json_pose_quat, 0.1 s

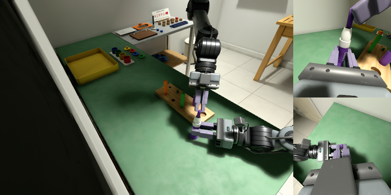R 347 7 151, 54 44 -71, 64 -77 1, 9. L 358 15 54, 57 -81 -14, -82 -58 0, 25. Base. Camera 674 212 535, -38 -64 -67, -82 56 -8
{"right": {"position": [0.347, 0.007, 0.151], "rotation": [0.125, -0.871, -0.314, -0.357], "gripper": 0.009}, "left": {"position": [0.358, 0.015, 0.054], "rotation": [0.303, 0.669, -0.347, 0.584], "gripper": 0.025}, "base": [0.000, 0.000, 0.000]}

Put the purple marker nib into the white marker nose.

{"right": {"position": [0.347, 0.007, 0.148], "rotation": [0.122, -0.872, -0.316, -0.354], "gripper": 0.000}, "left": {"position": [0.358, 0.015, 0.053], "rotation": [0.302, 0.670, -0.347, 0.582], "gripper": 0.000}}
